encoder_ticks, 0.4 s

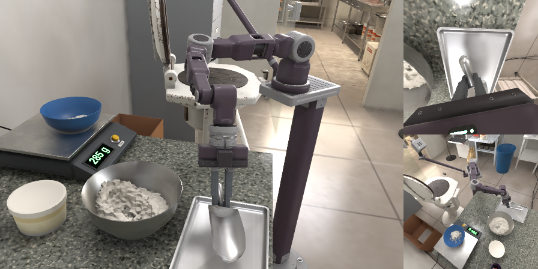R joints 16 88 78 83 90 -58 7, 566 236 87, 18 30 -93, -86 51 0, 17. Camera 965 704 591, -51 -72 -46, -83 56 5
2231,3052,2937,2987,3078,1390,2132,17

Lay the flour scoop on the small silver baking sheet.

2225,3092,2907,2983,3036,1436,2153,0
